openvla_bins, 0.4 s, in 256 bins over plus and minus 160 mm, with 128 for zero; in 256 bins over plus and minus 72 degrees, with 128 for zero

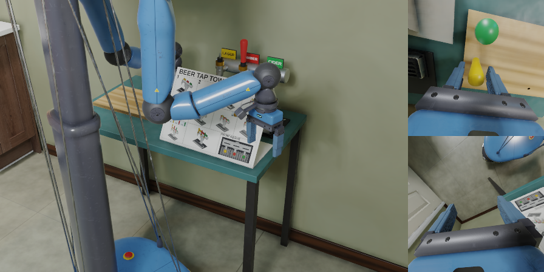R 180 27 1400, 2 86 50, -64 -37 67, 94. L -128 -165 2062, 0 87 50, -87 -25 43, 50. Base. Camera 969, -1 -86 -50

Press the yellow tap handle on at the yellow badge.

128 128 128 128 128 128 255 128 151 141 128 128 128 27 128 128 128
